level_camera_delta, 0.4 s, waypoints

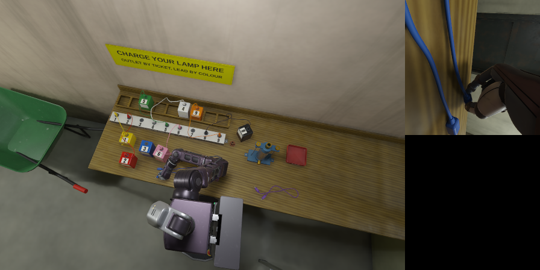R -280 1371 281, -77 64 -3, 3 0 -100, 0, tips 8 30 103, 20 48 105, 5 36 56, -8 34 50, -18 33 46. Base. Camera 1387, -1 93 37, 100 1 0

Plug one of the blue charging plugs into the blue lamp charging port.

R502504502500500499500t511518492i497481491m500501496r500501497l500501497 B499500500
